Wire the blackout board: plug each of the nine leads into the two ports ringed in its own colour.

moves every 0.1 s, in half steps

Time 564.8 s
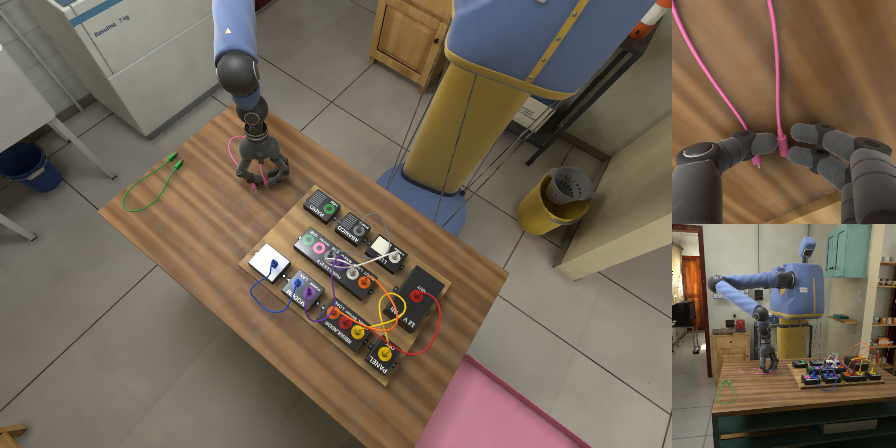C565 R462730392503599485598500519011t500482659i515516659m485515661e447600503

Rt500504500i500496501m500494500
Rt500499500i500496501m500499500
R502500500i500496501
Ri500496501
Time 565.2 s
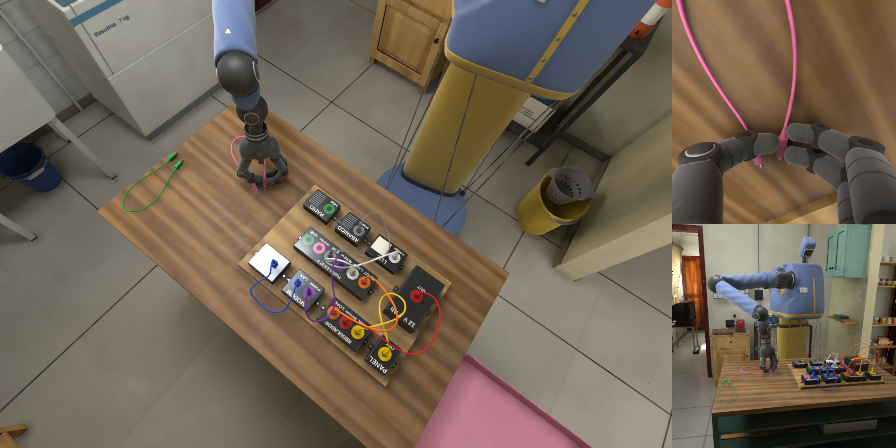C565 R462730392503599485598500519007t500482659i515511659m485512661e447600502

Ri500496501
R502502500t500504498i500499499m500497498
Rt500512494i500494496m500490495
R502500500t500510495i500496497m500492496
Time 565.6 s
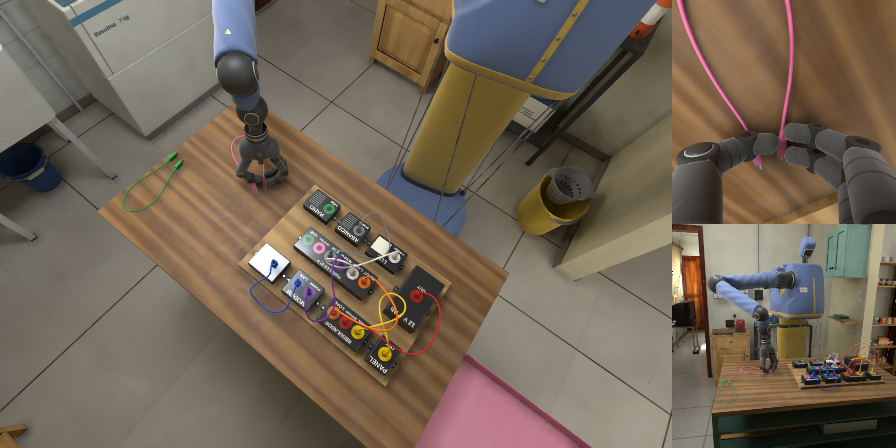C565 R462731392503599485598500519004t500484658i515509658m485511660e447600502

Rt500506498i500497499m500495498
R504500501t500506497m500494497
Rt500507497i500496499
Rm500493497
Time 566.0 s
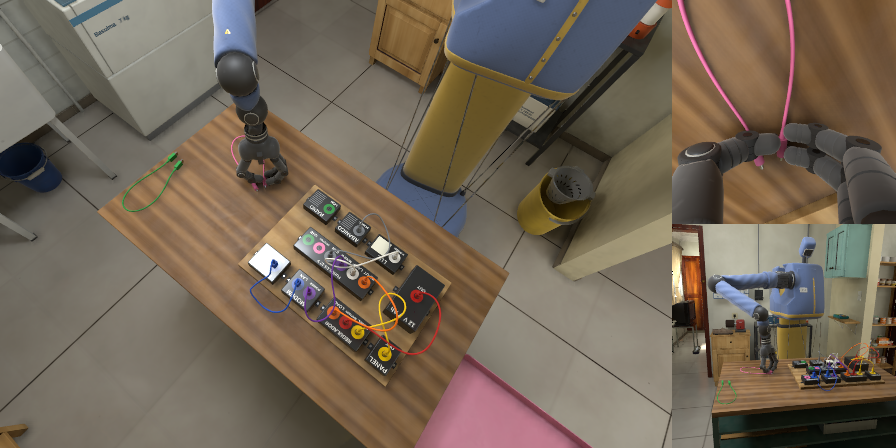C565 R462731392503599485598500519003t500484658i515509659m485511660e447600502

hold
Rt500508496i500495498m500492496
hold
R504492501t500509495i500494497m500491496
